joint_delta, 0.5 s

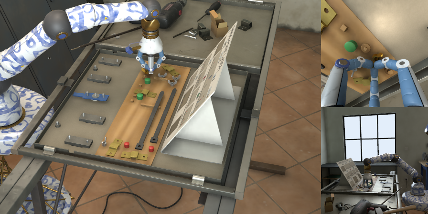R joints -4 43 44 64 -28 82 -64, 559 248 921, 1 0 -100, -28 96 0, 2, tips 0 -12 132, 7 4 132, -6 3 132. Torso joints 393. Base. Camera 1014 -1362 2024, -20 77 -61, 97 26 1

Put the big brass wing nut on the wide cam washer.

R498500500504500496504498t500503499i496497497m504498497 B500500500
